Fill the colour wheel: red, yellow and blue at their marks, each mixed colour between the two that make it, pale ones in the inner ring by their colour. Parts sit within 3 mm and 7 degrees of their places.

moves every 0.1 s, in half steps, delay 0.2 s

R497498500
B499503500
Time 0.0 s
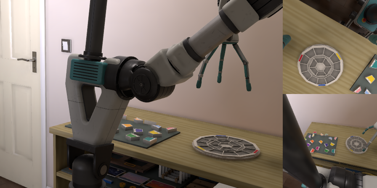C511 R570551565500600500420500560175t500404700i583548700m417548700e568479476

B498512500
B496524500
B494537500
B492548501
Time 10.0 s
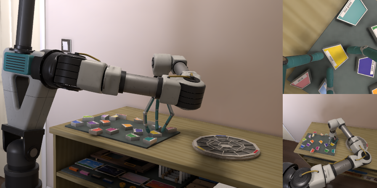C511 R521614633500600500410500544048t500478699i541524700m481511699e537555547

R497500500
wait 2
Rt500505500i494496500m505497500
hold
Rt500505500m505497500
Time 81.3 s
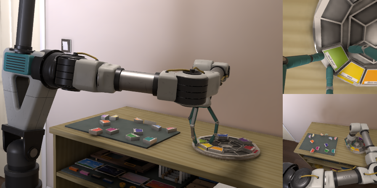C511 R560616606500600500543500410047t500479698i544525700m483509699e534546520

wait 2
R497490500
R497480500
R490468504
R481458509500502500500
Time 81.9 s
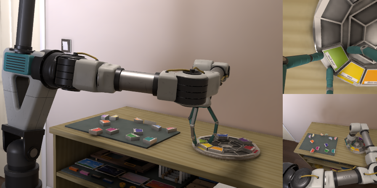C511 R560616606500600500543500410048t500478699i541523700m481511700e534546520

R457456527500506500500
R430456545500512500500
R399468566499516501500
R379478579499522501500e514498564
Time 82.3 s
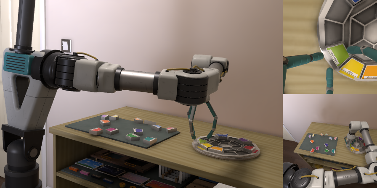C511 R558610607500600500542500409048t500478699i541523700m481511700e534545521

R365488587500524500500
R359494593500524500500
R356496593500524500500
R356498593501524501500
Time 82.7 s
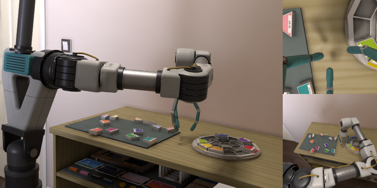C511 R540606619500600500532500405048t500478699i541523700m481511700e536545531

R358498592501524501500
R358498592501524501500e491504624
R358496592500524500500
R358496592500524500500
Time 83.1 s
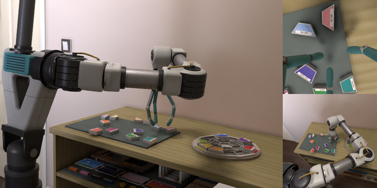C511 R517606635500600500518500402048t500478699i541523700m481511700e538546550

R358498592500524500500
R359502593501526501500
R361506592501524501500
R366512586501524501500
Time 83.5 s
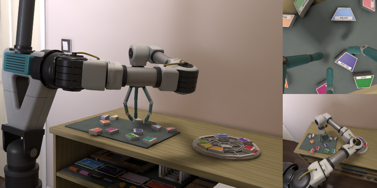C511 R494606650501600500505500400048t500478699i541523700m481511700e534546573

R387518572500520500500
R410520556500516500500
R443518535
R468514519
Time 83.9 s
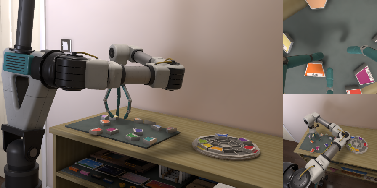C511 R472608665500600499491499400048t500478699i541523700m481511700e524548595

R487508507503502500500
hold
hold
hold
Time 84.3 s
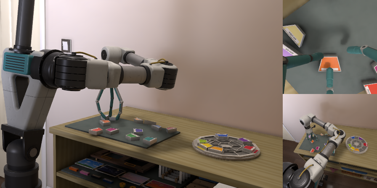C511 R465611670500600499487499401048t500478699i541523700m481511700e520549602

Ri492496500m494504500
Rm493504501
Ri493496500m493504501
Ri493496500m493504500
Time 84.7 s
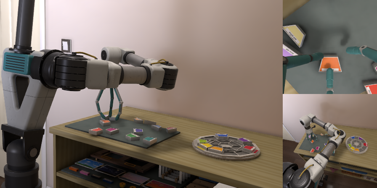C511 R465611670500600500487500401047t500478699i537521700m478513700e520550601

Ri494496500m494504500
Ri494496500m494504500
Ri494496500m493504500
Ri494496500m494504500
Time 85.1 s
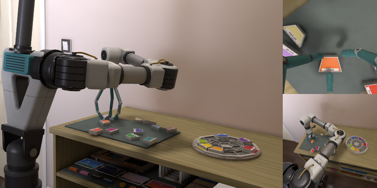C511 R465611670500600500487500401047t500478699i529516700m469518700e520550601

Ri494497500m494503499
Ri495498500m495503499
hold
hold
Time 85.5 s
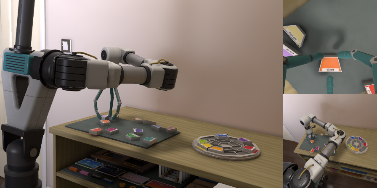C511 R465611670500600500487500401047t500478699i521512700m462522700e520550602

hold
hold
R497500500
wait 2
R497510497
R497520497
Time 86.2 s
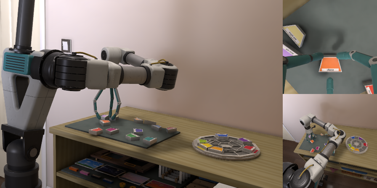C511 R465611670500600500487500401048t500478699i519511700m459524699e520550602

R497528497
R499526499
hold
R499508499
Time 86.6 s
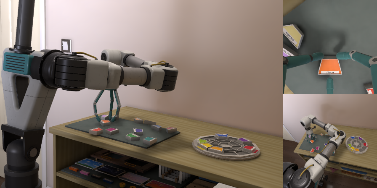C511 R465614670500600500487500401048t500478699i519511700m459524699e520551601

hold
R497500500
hold
hold
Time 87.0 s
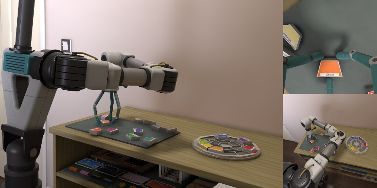C511 R465616670500600500487500401048t500478699i519511700m459524699e520552601

Rt500506500i494496500m506496500
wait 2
Rm503498500
Rt500502500m505498500
Rt500503500i498500499m506497500
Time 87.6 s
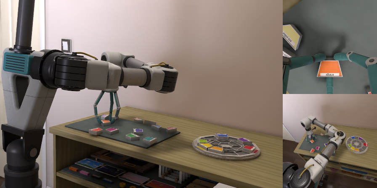C511 R465616670500600500487500401037t500484700i514508700m463521699e520552601

Rt500504500i497500499m507496500
Rt500504499
Ri496501499m507495499
Rt500502498m507494499
hold
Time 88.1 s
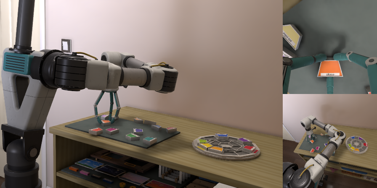C511 R465616670500600500487500401035t500485700i514507700m464521700e520552601

hold
hold
R497478500
R499458499
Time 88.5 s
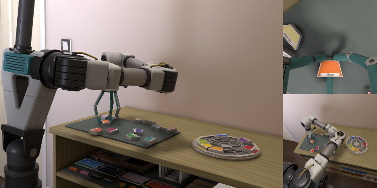C511 R465616670500600500487500401035t500485699i513508699m464521700e520552601

R504442496
R507440490
R509454492
hold
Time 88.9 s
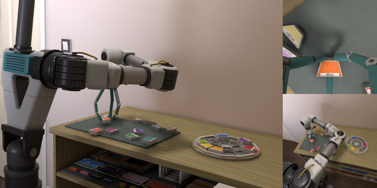C511 R465612669500600500487500401035t500485699i513508699m464520700e521550601

hold
hold
hold
R503498494500498500500e506494492
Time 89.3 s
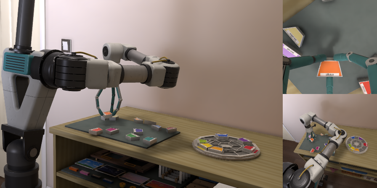C511 R467606668500600500487500401035t500485699i513508699m464520700e522547600

R513498488500496500500
R539498471500490500500
R566498451500482500500
R598498429500474500500
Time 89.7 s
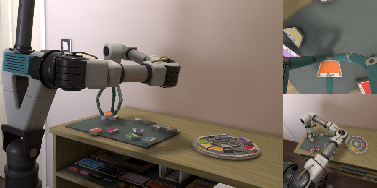C511 R468606667500600500488500401035t500485699i513508699m464520700e522547599

R619498414500468500500
R631498405499464499500
R635498401499462499500
R637496400499462499500
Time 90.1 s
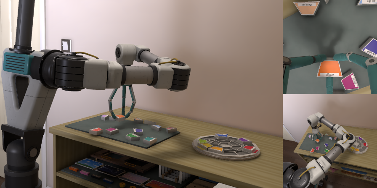C511 R484606656500600501503501400035t500485699i513508699m464520700e530547584

R637496400497462500500
R638498399497462500500
R638498401499462499500
R638498401500462500500e499490366
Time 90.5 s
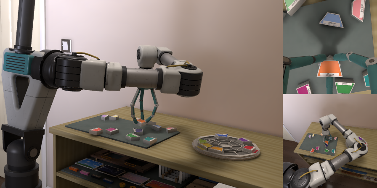C511 R511606638500600500527500404035t500485699i513508699m464520700e537547554

R638496401500462500500
R638496399499462499500
R640496400500462497500
R638496401500462497500
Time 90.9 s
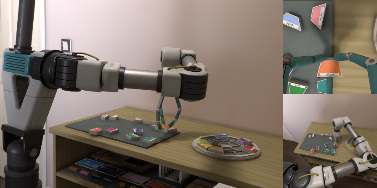C511 R534606621499600500547500412035t500485699i513508699m464520700e537545533

R638498401499462499500
R637498400499462499500
R637500400499462499500
R635502401501462499500
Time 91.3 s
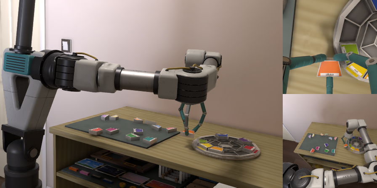C511 R555606607500600500563500422035t500485699i513508699m464520700e534545522

R629506407501464499500
R609510420500468497500
R584512437499474499500
R552510459
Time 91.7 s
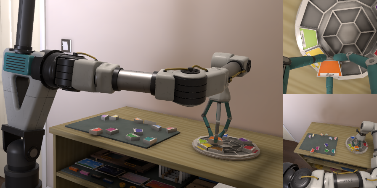C511 R578607591499600501578501437035t500485699i513508699m464520700e532544514

R526506478499492499500
R509502492
R500498497500498497500
hold
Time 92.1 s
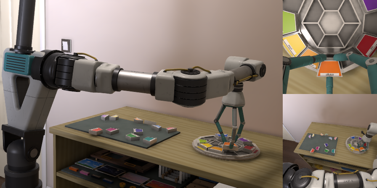C511 R587610584499600500583501444035t500485699i513508699m464520700e532545514

hold
hold
hold
hold
hold
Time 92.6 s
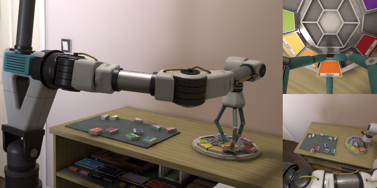C511 R587610584500600500583500445035t500485699i513508699m464520700e532544513

R496496501
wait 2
R499502501
R499510501e503498506
R497520500
R497524500
R496524498
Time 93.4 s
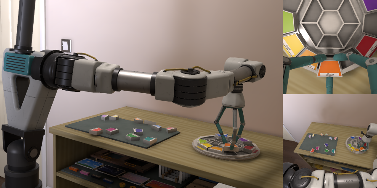C511 R587612584500600500584500445035t500485699i513508699m464520700e532544513

R497520500
hold
hold
hold
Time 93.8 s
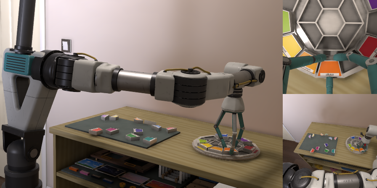C511 R587615584500600500583500445035t500485699i513508699m464520700e532545513

hold
Rt500494500i505503500m493504500
Rt500495500i504502499m492505500
Rt500495499m491505500
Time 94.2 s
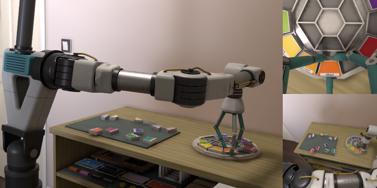C511 R587616584500600500583500445035t500485699i513508699m464520700e532545513

Rt500498500i504502500m498502500
Rm502499500
Rt500499501i502501501m504498499
hold
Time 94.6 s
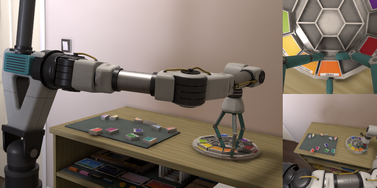C511 R587616584500600500584500445049t500479698i518511699m456525700e532545513

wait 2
R496490498
R496482498
R490468501500502500500
R480460508500504500500
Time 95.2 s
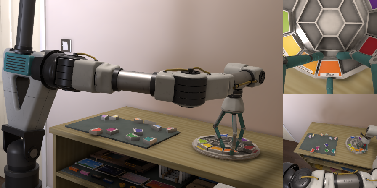C511 R587615584500600500583500445048t500478699i519511699m460523699e532545513

R453454517500512500500
R424456528500518500500
R392466540500528500500
R369478551500534500500
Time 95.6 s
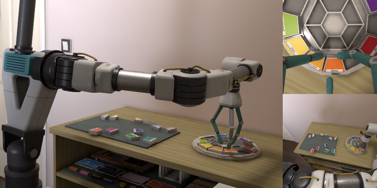C511 R581608586500600500580500441048t500478699i519511699m459523699e531544512

R354490556499538501500
R347494557500540503500
R346496559500540503500
R344496557501540501500e508500520
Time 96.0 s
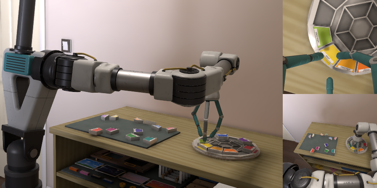C511 R562606594501600500569499428048t500478699i519511699m459523699e531544511

R344498557501540501500e512500536
R346498559501540501500e516500551
R346498559500540503500
R346500559500540503500
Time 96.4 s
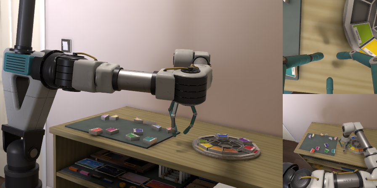C511 R537606604501600500551500414048t500478699i519511699m459523699e532544515

R350506557500540503500
R356512555500538500500
R377518545500532500500
R402520536500526500500
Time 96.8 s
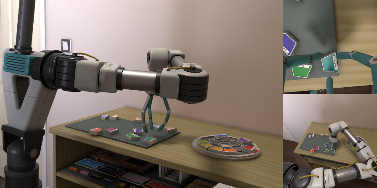C511 R512607613500600500530500405048t500478699i519511699m459523699e536545527

R436518523501518501500
R464514512
R484508504
hold
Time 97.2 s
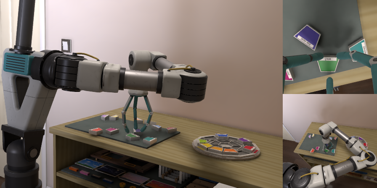C511 R497610619501600500516500401048t500478699i519511699m459523699e537548541

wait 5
R499498499
hold
hold
hold
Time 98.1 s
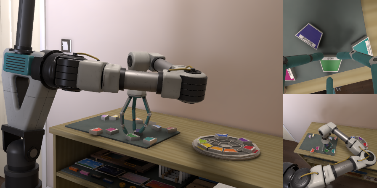C511 R496611620500600500515500401048t500478699i519511699m459523699e537548542

R497508500e499498493
R499520499e497502491
R499526499e497504491
R499526499
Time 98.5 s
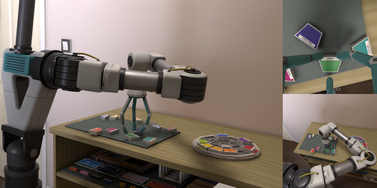C511 R496612620500600500515500401048t500478699i519511699m459523699e537548542

hold
R497508500
hold
hold
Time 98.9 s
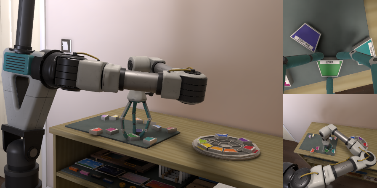C511 R496616619500600500515500401048t500478699i519511699m459523699e537549541

hold
Rt500505500i495497500m506497500
hold
Rt500505500i495497500
hold
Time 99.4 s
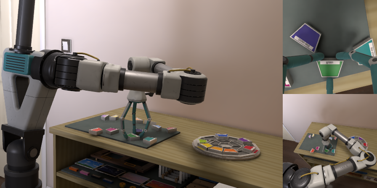C511 R496616619500600500515500401042t500481699i517510699m462522699e537549541

Rt500504500i497498500m504498500
Rt500504501i496498500m505497500
Ri495498500m506496500
Ri496500500m506495500
Rt500501499i497501499
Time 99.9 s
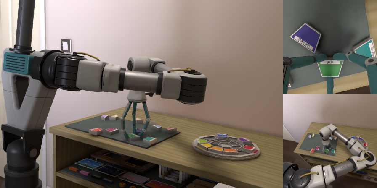C511 R496616620500600500515500401035t500485700i513507700m464521700e537549541

Rt500500498i498502498m507494499
hold
hold
hold
hold
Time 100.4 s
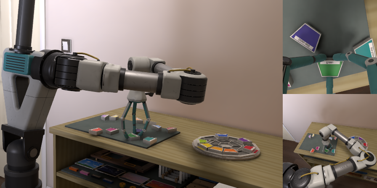C511 R496616619500600500515500401035t500485699i513507699m464520700e537549541

R497478500
R500458500
R506442500
R510440499
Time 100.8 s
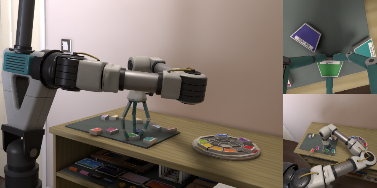C511 R496615620500600500515500401035t500485699i513507699m464520700e537549541

R510456499
R504474499
hold
hold
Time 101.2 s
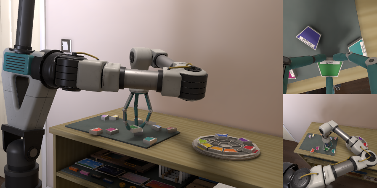C511 R498607619500600500515500401035t500484699i513507699m464520700e537546541

hold
R503498500500496500500
R511498500500490500500
R530498499500474500500
R550498500500458500500
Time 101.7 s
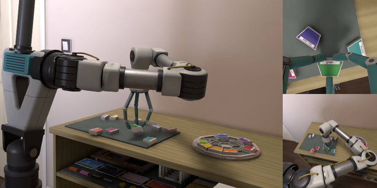C511 R498606619500600500516500401035t500484699i513507699m464520700e537546541

R574498499500438500500
R591498499500424500500
R603498498499416499500
R606498498500412497500
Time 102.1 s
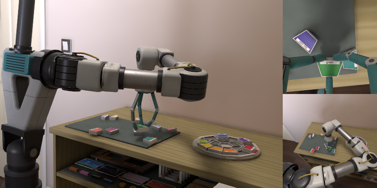C511 R506606620499600500536500407035t500484699i513507699m464520700e537546538

R609498498500410497500
R609496498501408499500e496492479
R609496498500408500500
R608496500501408499500
